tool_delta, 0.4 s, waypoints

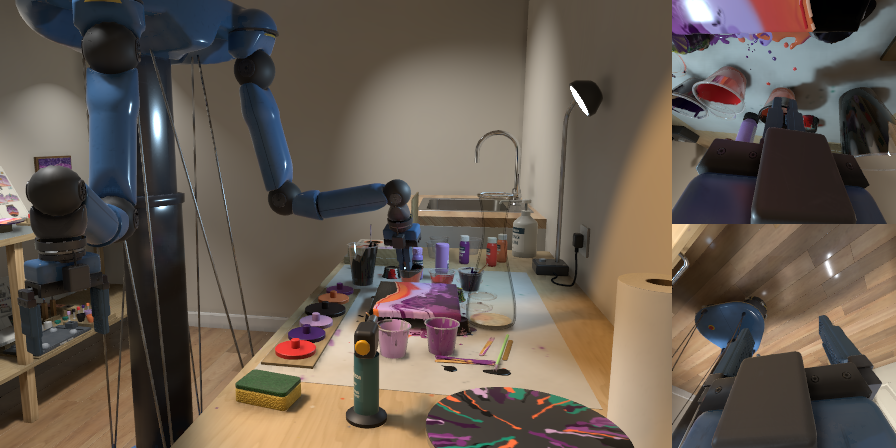R -413 294 791, 0 100 0, -58 0 -81, 94. L 197 350 1491, 16 94 30, -92 3 39, 9. Base. Camera 426, 0 15 99, 100 1 0

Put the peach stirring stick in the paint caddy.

R500500500 L500501474500500500491 B500500500
